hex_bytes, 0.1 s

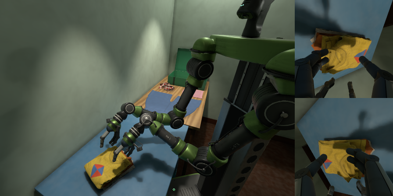R -213 619 600, -26 93 -27, 64 37 67, 49, tips 0 -51 146, 12 14 147, -12 14 147. L -127 620 509, -40 90 -15, -57 -37 -73, 76, tips 0 47 145, 12 -46 147, -12 -46 147. Base. Camera 742, 1 46 89, 100 -2 0

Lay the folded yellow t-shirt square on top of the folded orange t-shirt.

7FD82D80181F7EC7DA9E98008008008008008008008008007FB80081380E7ED834662800800800800800800800800800800800800
